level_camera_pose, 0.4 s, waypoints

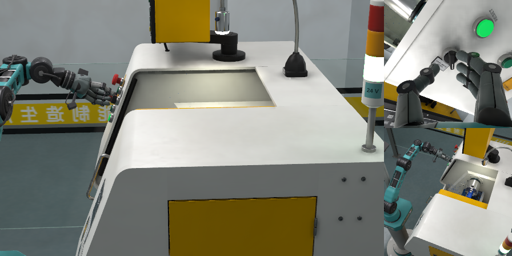R -273 625 1978, 89 43 17, -43 63 65, 24, tips 0 -20 122, 19 18 123, 0 19 123, -19 18 123. Camera 1871, 0 35 94, 100 1 0
R432656744589543517457563565024t500500500i500500500m500500500r500500500

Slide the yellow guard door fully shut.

R428657708582557501468544584024t500499500i500501500
